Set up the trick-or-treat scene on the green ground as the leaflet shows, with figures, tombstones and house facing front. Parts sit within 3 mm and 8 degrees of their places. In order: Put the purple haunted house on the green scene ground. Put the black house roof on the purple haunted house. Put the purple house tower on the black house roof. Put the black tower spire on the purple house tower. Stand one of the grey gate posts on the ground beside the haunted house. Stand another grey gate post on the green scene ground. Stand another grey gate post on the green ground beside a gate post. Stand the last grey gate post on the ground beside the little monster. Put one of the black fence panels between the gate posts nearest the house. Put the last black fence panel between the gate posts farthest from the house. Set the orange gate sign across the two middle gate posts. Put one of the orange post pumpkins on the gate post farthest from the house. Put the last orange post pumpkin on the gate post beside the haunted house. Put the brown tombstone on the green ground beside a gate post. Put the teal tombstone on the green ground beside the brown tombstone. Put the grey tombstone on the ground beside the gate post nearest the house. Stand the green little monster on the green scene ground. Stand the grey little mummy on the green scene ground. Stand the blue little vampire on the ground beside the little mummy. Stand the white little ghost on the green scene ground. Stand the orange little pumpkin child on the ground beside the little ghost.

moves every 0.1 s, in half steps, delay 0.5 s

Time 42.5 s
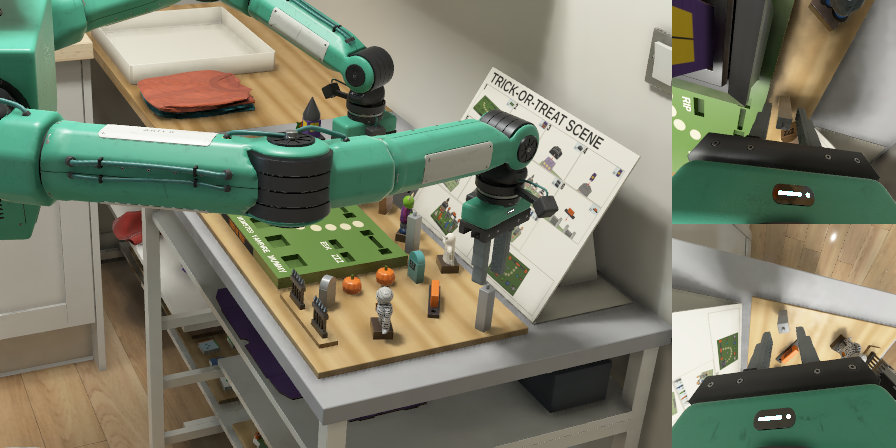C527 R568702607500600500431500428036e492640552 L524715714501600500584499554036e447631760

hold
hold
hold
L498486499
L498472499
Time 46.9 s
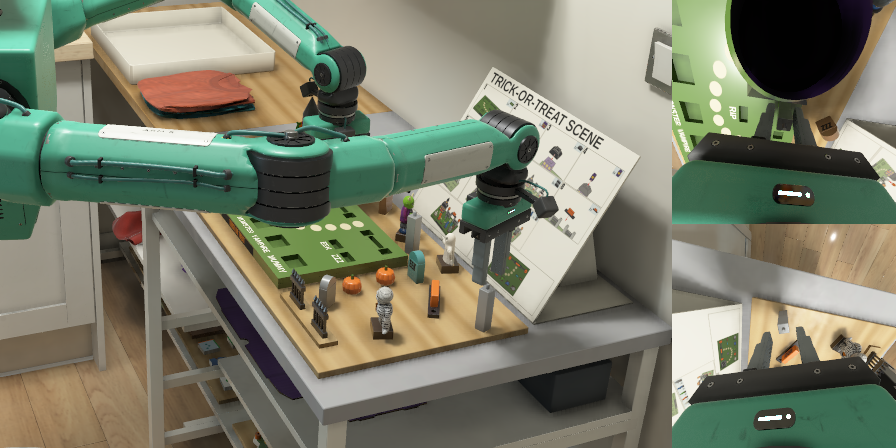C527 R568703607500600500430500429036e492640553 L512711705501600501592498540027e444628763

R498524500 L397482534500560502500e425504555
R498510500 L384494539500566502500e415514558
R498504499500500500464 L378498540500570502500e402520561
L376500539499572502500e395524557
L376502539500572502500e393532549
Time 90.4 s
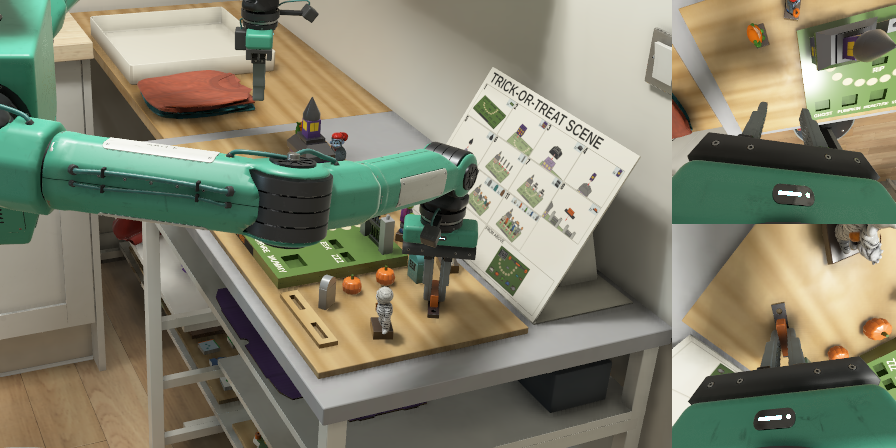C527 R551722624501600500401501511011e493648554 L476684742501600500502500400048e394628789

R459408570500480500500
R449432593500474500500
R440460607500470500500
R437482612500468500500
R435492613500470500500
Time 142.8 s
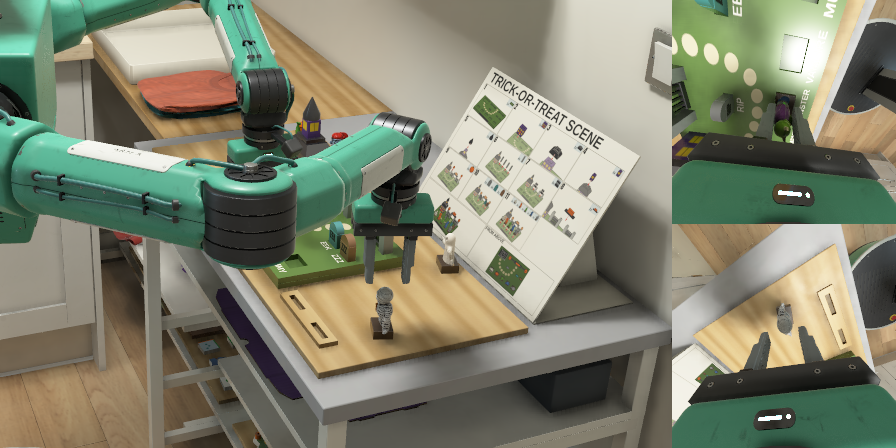C527 R530702602500600500400500493042e483638523 L481714679502600501408502461025e446632761

R498502499 L498484500
R498508499 L498466500
R496522499498498500500 L498438499
R496538501 L500418502500498500505e487458505
R498552500 L506404515500492500500e478450510
R498556499 L514402534500482500500
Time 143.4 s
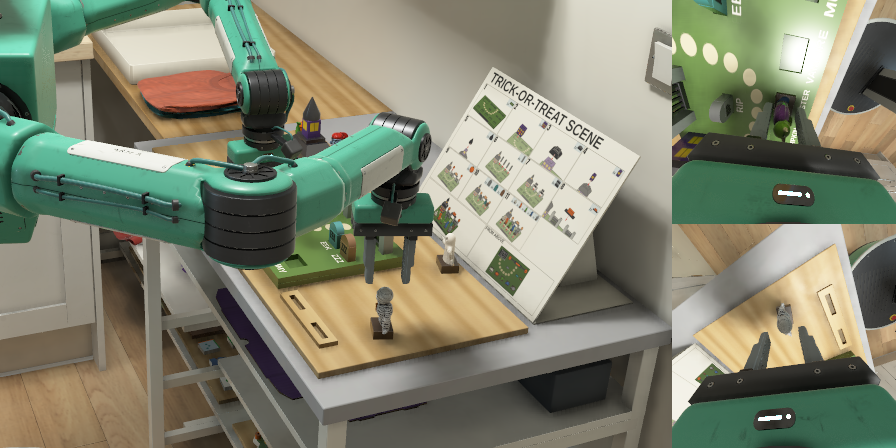C527 R530702602500600500400500493042e483638523 L481714679501600501408502461035e447632761

R498546500 L527402559500468500500
R498528500 L537404584500456500500
R498512500 L545418600498446500500e447476534
R498504500502500500460 L550438609500442500500
R498500500502500500460 L550464613500440500500
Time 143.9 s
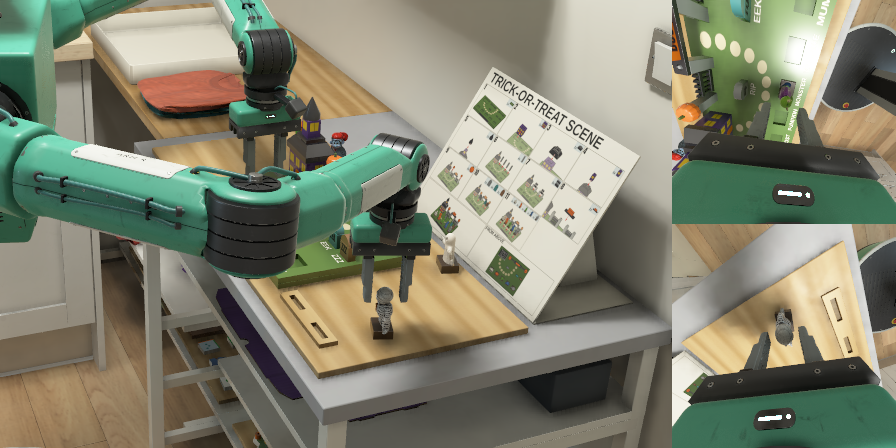C527 R530712602500600499400500492042e483641524 L482695681502600501410502457040e443623762

R498498499500500500461 L552484613500440500500
L553496615500438500500e481508515
L550500613502440500500e488506509
L550506609502442500500e495508505
L546514602502446500500e504512501
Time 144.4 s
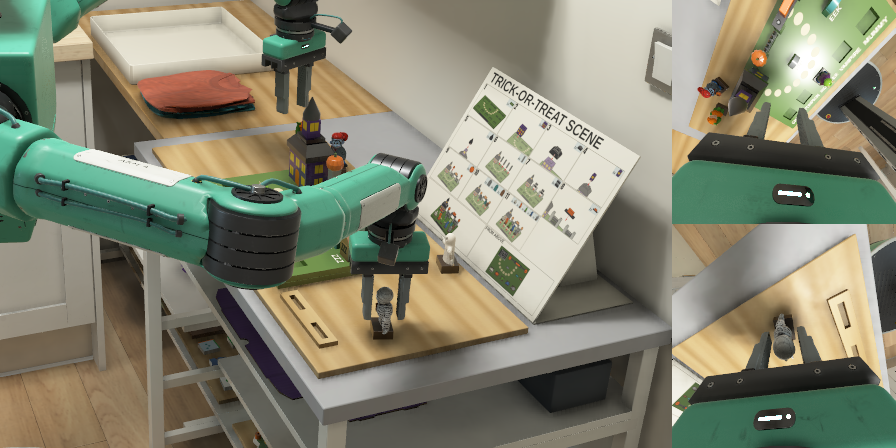C527 R530718602500600500400500492028e483645524 L494674705501600500438501422040e429616771

R500498500 L537532582502456500500
L526552557501468498500
L513570530501482498500
L505578511
L500576500500498500500e516524496
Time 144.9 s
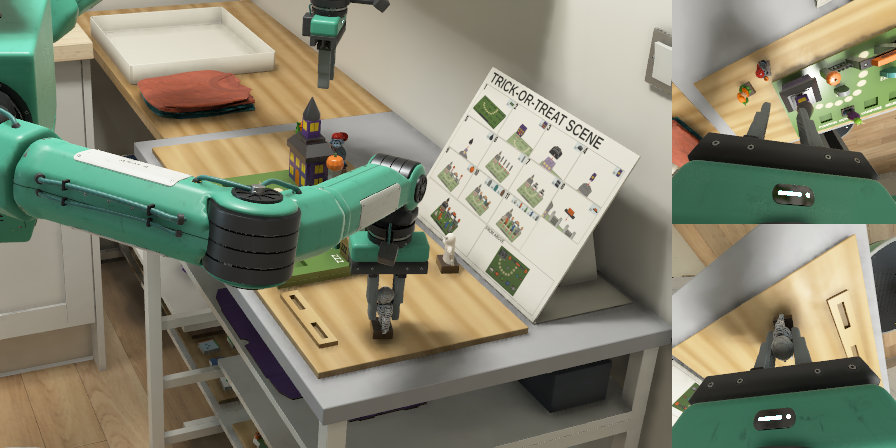C527 R530718602500600500400500492023e483645524 L508674736500600499488499401040e423619776

L498568499
L497548497
L497530497
L498512499
hold
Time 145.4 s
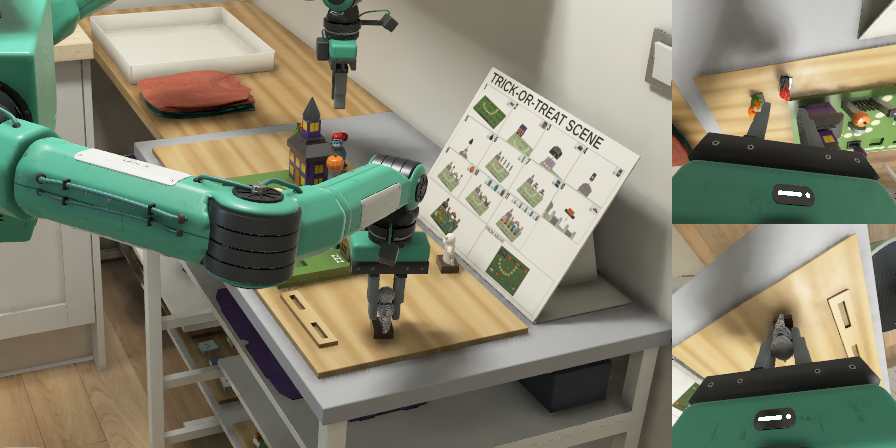C527 R530718602500600500400500492023e483645524 L513691747501600500509500400040e424625777

hold
hold
L500496498
R498498499
R497498497
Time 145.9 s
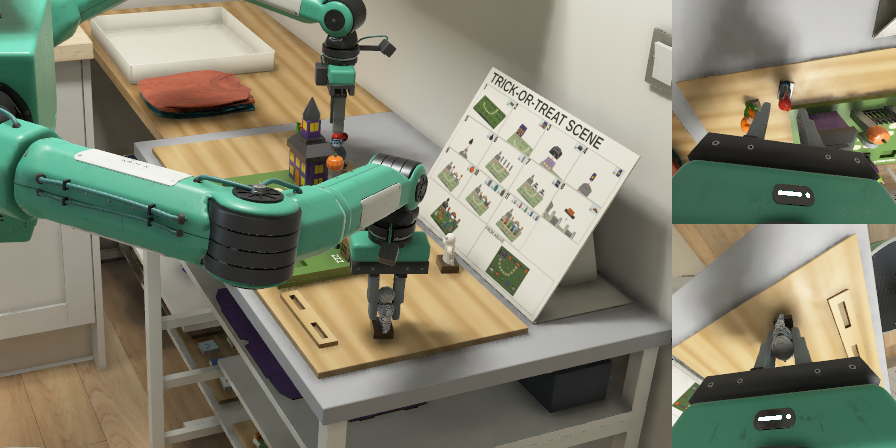C527 R530718602500600500400500492023e483645524 L513700747501600500509500400040e425629777

R499498494
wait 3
R495484503 L498498499
R490468509500498500500
R476452527500494500500
R460448547500490500500e510472524 Le505500497
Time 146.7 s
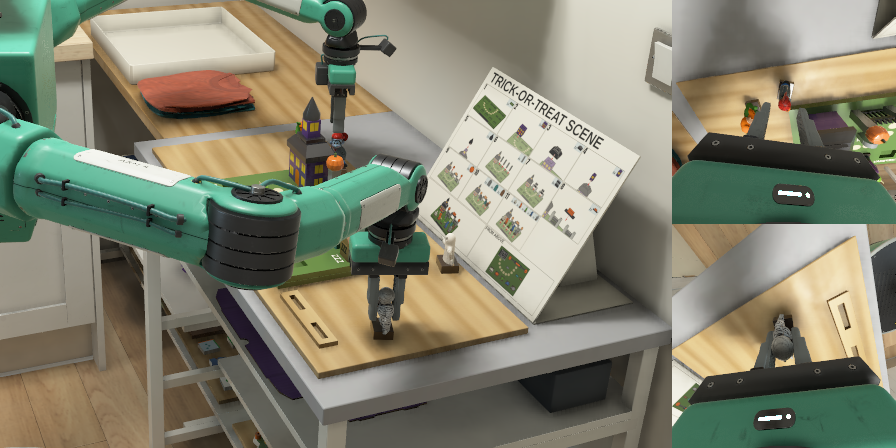C527 R530718601500600500400500492023e483645524 L513700747501600500509500400040e425629777

R441462570500484500500
R428482586500480500500
R422494595500478500500
R423498597500480500500
R422500595500480500500
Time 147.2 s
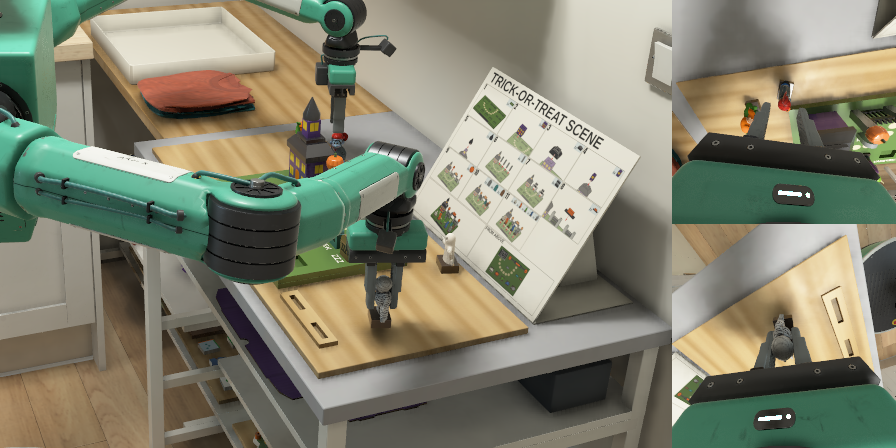C527 R528712604500600500401500490023e483642524 L513700747501600500509500400040e425629777

R425498588502480500500
R440498573502484500500e514498567
R453500553502488500500
R474504529500492500500
R486510512
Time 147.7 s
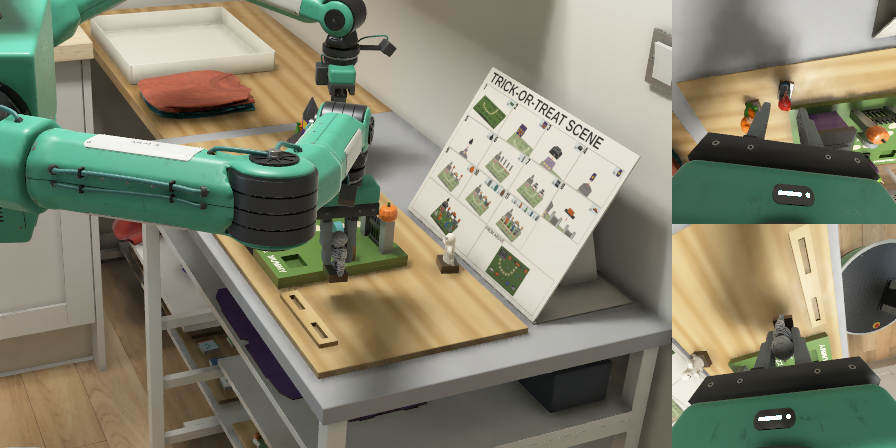C527 R511707627500600499404500473023e489639538 L513700747501600500509499400040e425629777

hold
hold
hold
hold
R500500498
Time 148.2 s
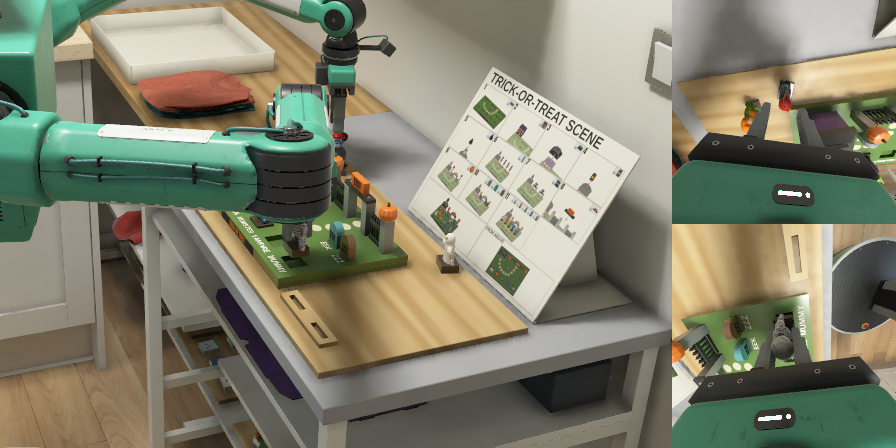C527 R497708645501600499408501460023e492639554 L513700747501600500509499400040e425629777

R500504498
R499508496
R499510496502500500500
R499510496
R497508497
R498508499
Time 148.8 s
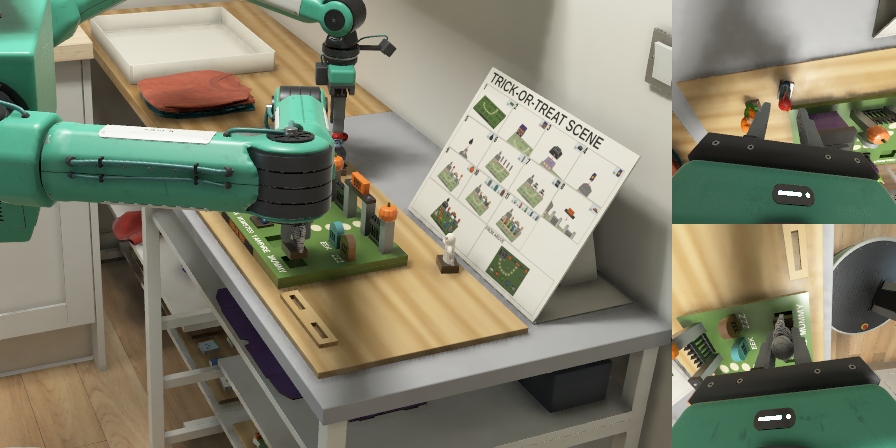C527 R497709645501600499408500460023e493640554 L513700747501600500509499400040e425629777

R500508498
R500508498
R500508498
R498506499
hold
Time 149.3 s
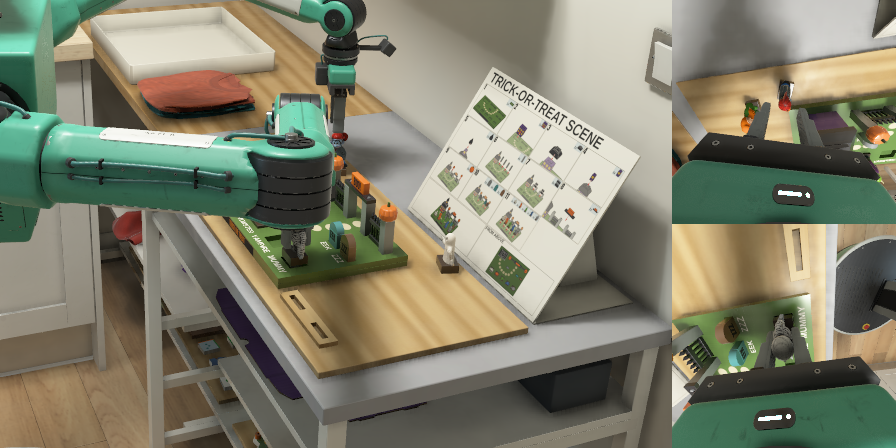C527 R497712645501600500408501460023e493641554 L513700747501600500509499400040e425629777

R498500499500500500510
hold
hold
hold
hold
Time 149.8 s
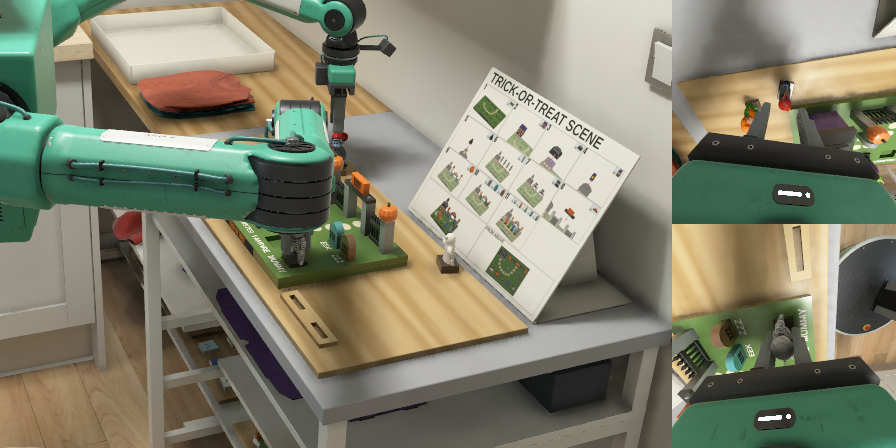C527 R497715645501600500408501460023e493643554 L513700747501600500509499400040e425629777

hold
R500486498 L499500496502500500500
R500470498 L501508496502502500500
R500446498 L501524496
R499426494500500500527 L499542496
R499412486 L498554499
R499408471 L498558499
